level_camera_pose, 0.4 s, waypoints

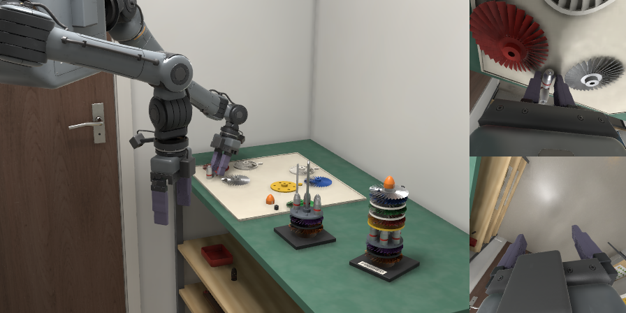R -125 584 1338, 0 100 0, -37 0 -93, 94. L -58 867 2322, -31 90 -30, 71 0 -71, 28. Base. Camera 893, 0 33 94, 100 0 0
R469646584500600500463500407094 L486717830469590470571500429028 B500500500

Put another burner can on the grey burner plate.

L486717830470591470571500429000
